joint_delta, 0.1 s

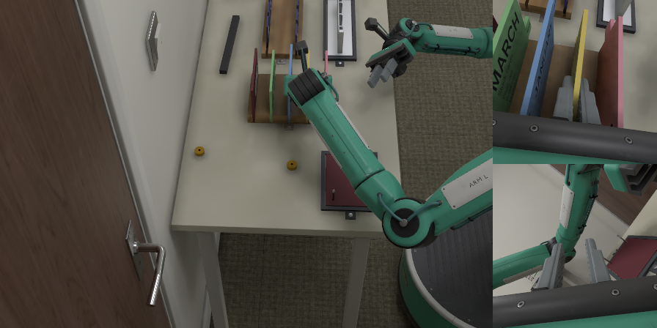R joints -10 17 -12 127 -84 46 -22, 430 -51 159, 37 91 16, 70 -16 -70, 26. L joints 52 17 -58 89 -101 65 -37, 595 -99 95, -1 -75 -66, -100 1 0, 6. Torso joints 601. Base. Camera 606 1166 1345, 8 -62 -78, -100 -6 -5

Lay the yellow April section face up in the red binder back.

R499499499499500500498500 L510500503507503508512495 B500500500
